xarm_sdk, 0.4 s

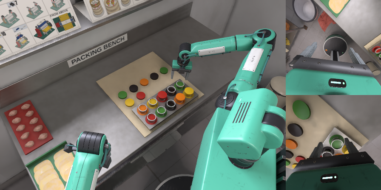R 338 -584 85, 0 1 -100, -96 -26 0, 75. L 482 134 262, 0 0 -100, 0 -100 0, 110. Base. Camera 261 348 1083, 19 -57 -80, -94 -35 3
right.set_servo_cartesian([338.4, -584.2, 84.7, -180.0, 0.7, -74.8])
right.set_gripper_position(583)
left.set_servo_cartesian([482.3, 134.3, 261.6, -179.9, 0.1, 0.0])
left.set_gripper_position(850)
base.move(0.0, 0.0, 0.0)

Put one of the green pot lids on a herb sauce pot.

right.set_servo_cartesian([412.6, -638.1, 72.1, -179.8, 0.4, -74.7])
left.set_servo_cartesian([482.2, 134.2, 261.3, -179.9, 0.1, 0.0])
base.move(0.1, -0.1, 0.0)
